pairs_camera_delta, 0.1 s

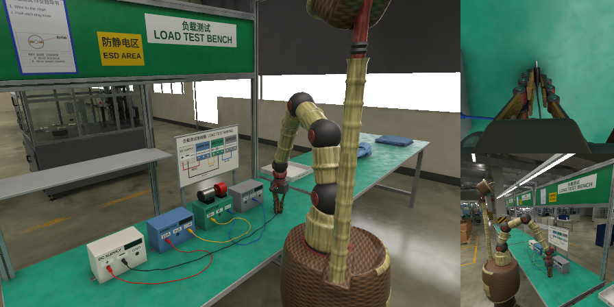R 280 325 1556, 4 94 33, 80 17 -58, 11. Base. Camera 785, -3 -96 -29

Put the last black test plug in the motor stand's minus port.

position x=-7 y=-22 z=-15 rotation rx=-0.4 ry=-3.7 rz=-1.6 grip=-11 | base forward=+0 left=+0 turn_left=+0.0
